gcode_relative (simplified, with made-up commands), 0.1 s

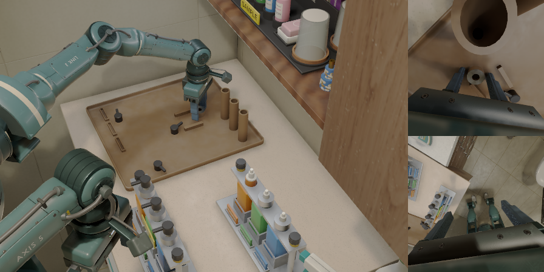R 416 -9 353, 0 0 -100, 0 -100 0, 110. L 224 763 18, 0 0 -100, 1 -100 0, 50. Base. Camera 750 -380 1063, -30 67 -67, 92 39 -2

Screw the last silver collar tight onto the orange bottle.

T2 G91 G1 X0.0 Y0.1 Z0.0 A-0.2 B-0.1 C0.0 S50.2
